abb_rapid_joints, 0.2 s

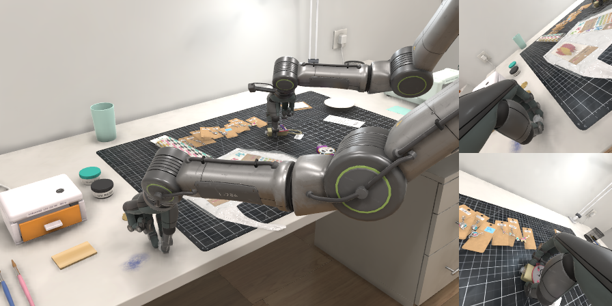R joints 10 29 81 -8 -85 81, 546 -605 17, 1 0 -100, 16 -99 0, 32, tips 18 27 148, 28 77 149, 7 76 149, -11 48 78, -25 47 71. L joints 39 -5 47 25 -55 -45, 734 17 17, 0 0 -100, -64 77 0, 8, tips 18 -42 147, 28 -68 149, 7 -68 149, -11 -48 73, -25 -48 66. Torso joints 852. Camera 456 776 611, 15 -88 -44, -99 -16 -2
T_ROB_R: MoveAbsJ [10.2,28.9,80.8,-7.9,-84.5,80.9], vmax, fine, tool0;
T_ROB_R: g_MoveTo 31.8;
T_ROB_R: Set_thumb [18.3,26.7,147.7];
T_ROB_R: Set_index [28.2,77.0,148.8];
T_ROB_R: Set_middle [7.1,75.6,149.1];
T_ROB_R: Set_ring [-11.4,47.9,77.9];
T_ROB_R: Set_little [-24.9,46.7,70.6];
T_ROB_L: MoveAbsJ [39.4,-5.1,46.7,25.0,-55.3,-45.2], vmax, fine, tool0;
T_ROB_L: g_MoveTo 8.0;
T_ROB_L: Set_thumb [17.5,-42.0,147.4];
T_ROB_L: Set_index [28.2,-67.8,149.4];
T_ROB_L: Set_middle [7.0,-67.9,148.7];
T_ROB_L: Set_ring [-11.5,-47.8,72.5];
T_ROB_L: Set_little [-24.7,-47.5,65.5];
Set_torso [851.8];

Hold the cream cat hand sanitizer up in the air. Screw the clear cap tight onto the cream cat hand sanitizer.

T_ROB_R: MoveAbsJ [10.1,29.1,81.2,-7.8,-84.9,80.9], vmax, fine, tool0;
T_ROB_R: g_MoveTo 13.3;
T_ROB_R: Set_thumb [19.3,48.7,142.7];
T_ROB_R: Set_index [27.4,68.8,146.3];
T_ROB_R: Set_middle [7.1,65.6,145.1];
T_ROB_R: Set_ring [-11.4,47.9,74.2];
T_ROB_R: Set_little [-24.8,46.6,67.9];
T_ROB_L: MoveAbsJ [39.4,-5.2,47.2,24.8,-55.7,-45.0], vmax, fine, tool0;
T_ROB_L: g_MoveTo 0.0;
T_ROB_L: Set_thumb [20.6,-56.2,142.3];
T_ROB_L: Set_index [26.2,-58.8,146.4];
T_ROB_L: Set_middle [6.9,-60.9,145.9];
T_ROB_L: Set_ring [-11.5,-48.8,70.2];
T_ROB_L: Set_little [-24.8,-47.4,63.2];
